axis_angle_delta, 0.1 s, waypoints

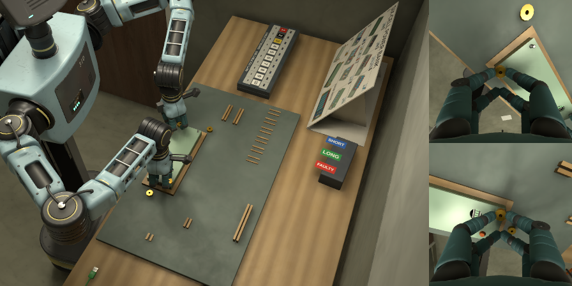R 388 -123 62, -1 0 -100, 16 -99 0, 13, tips 18 -14 130, 19 15 131, -19 6 128, -19 -6 128. L 362 82 62, 0 0 -100, 67 -75 0, 13, tips 19 14 131, 19 -15 131, -19 -7 128, -19 5 128. Base. Camera 716 -782 1199, -15 58 -80, 97 25 0

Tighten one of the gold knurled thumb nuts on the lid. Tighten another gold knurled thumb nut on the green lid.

right position: 0.5 1.7 0.0; rotation: 0.00 0.00 -1.00 57.4; gripper: 0.1; thumb: 0.0 1.1 -0.5; index: 0.0 -1.7 -0.8; middle: 0.0 -0.8 -0.4; ring: 0.0 0.7 -0.4
left position: -0.4 1.7 0.0; rotation: 0.00 0.00 -1.00 56.8; gripper: 0.1; thumb: 0.0 -1.1 -0.4; index: 0.0 1.7 -0.7; middle: 0.0 0.8 -0.4; ring: 0.0 -0.8 -0.4
base: 0.0 0.0 0.0
